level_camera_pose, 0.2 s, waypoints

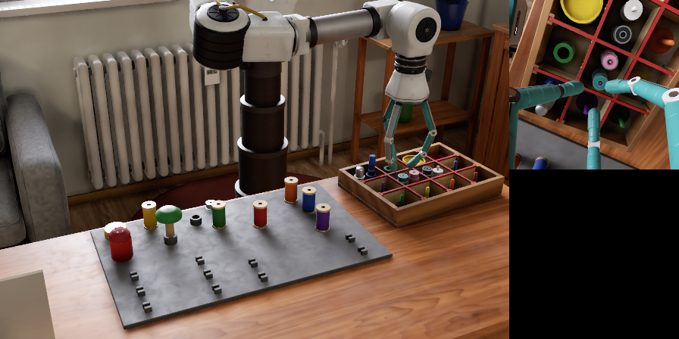R 300 613 1200, 0 100 0, 37 0 -93, 31, tips 0 -21 199, 18 11 200, -20 12 200. Base. Camera 1534, 0 46 89, 100 1 0
R575653550500600500537500407031t500500500i500500500m500500500 B500500500

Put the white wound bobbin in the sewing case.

R562649548500600500546500411030t500499500m501499500
